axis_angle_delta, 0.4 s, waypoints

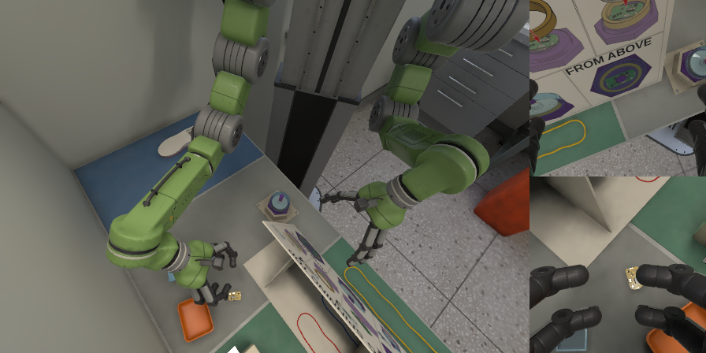R 518 -118 900, -4 59 -80, 100 7 0, 34, tips 18 -29 132, 18 21 130, -18 21 130, -18 -21 130. L 370 112 1007, 19 -36 -91, -87 -50 1, 126, tips 18 74 147, 18 -74 147, -18 -74 147, -18 74 147. Base. Camera 623 -63 1553, -52 -4 -85, -23 97 9

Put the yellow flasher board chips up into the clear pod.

right position: 1.9 3.8 -4.7; rotation: -0.03 -0.01 1.00 13.8; gripper: 3.0; thumb: 0.0 0.6 -0.1; index: 0.0 0.2 0.0; middle: 0.0 0.2 0.0; ring: 0.0 -0.2 0.0
left position: 0.0 0.0 0.0; rotation: -0.81 -0.57 -0.12 0.1
base: 0.0 0.0 0.0
